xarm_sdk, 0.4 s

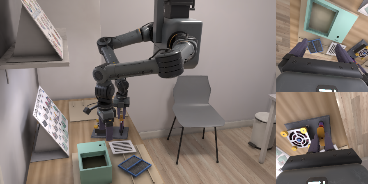R 312 8 929, 0 0 -100, -96 27 0, 21. L 455 370 1038, 0 0 -100, 17 -98 0, 94. Base. Camera 582 1425 1653, -24 -90 -36, -97 24 2
right.set_servo_cartesian([312.5, 8.0, 928.6, -179.9, -0.1, -105.7])
right.set_gripper_position(188)
left.set_servo_cartesian([455.2, 369.6, 1038.4, 180.0, -0.2, 9.9])
left.set_gripper_position(850)
base.move(0.0, 0.0, 0.0)

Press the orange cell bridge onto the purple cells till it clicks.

right.set_servo_cartesian([312.0, 7.3, 920.1, -180.2, 0.4, -105.7])
right.set_gripper_position(0)
base.move(-0.1, 0.1, 0.0)
